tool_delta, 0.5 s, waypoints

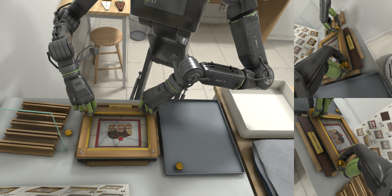R -166 595 463, -1 100 2, 58 2 -81, 16, tips 16 31 124, 24 62 125, 6 64 124, -9 40 63, -21 39 57. L 67 594 473, 0 100 1, 98 0 21, 16, tips 13 -33 124, 24 -65 125, 6 -63 125, -9 -40 61, -21 -39 56. Base. Camera 1452, 7 75 66, 100 -9 0

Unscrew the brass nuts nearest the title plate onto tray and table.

R498501499498500409486t500501500i500499499m500499499r500500499l501500498 L502499500501500408487t500499500i500501499m500500499r500500499l500500499 B500500500
